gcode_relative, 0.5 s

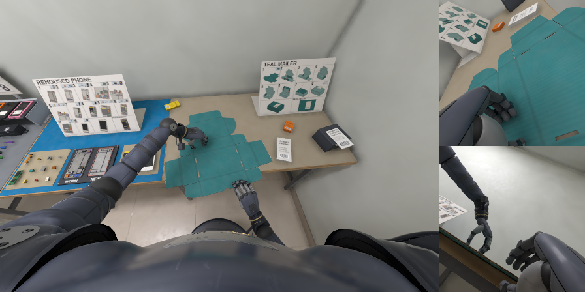R 331 -70 825, 82 44 -37, 33 17 93, 26, tips 15 26 124, 21 68 125, 4 67 125, -12 68 122, -28 70 109. L 547 120 843, 0 0 -100, -44 90 0, 36, tips 15 -21 125, 21 -72 125, 4 -73 125, -12 -73 122, -28 -75 109. Base. Head 1 57. Camera 120 1 1509, 54 1 -84, 2 -100 0

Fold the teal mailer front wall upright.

T1 G91 G1 X5.7 Y1.5 Z-0.1 A0.0 B0.0 C0.0 S19.9
T1 M100 (thumb) 0.0 2.8 -0.5
T1 M100 (index) 0.0 -3.6 0.0
T1 M100 (middle) 0.0 -4.4 0.0
T1 M100 (ring) 0.0 -5.0 0.2
T1 M100 (little) -0.1 -4.3 0.0
T2 G91 G1 X-0.9 Y-0.1 Z-2.3 A0.0 B0.0 C0.0 S36.3
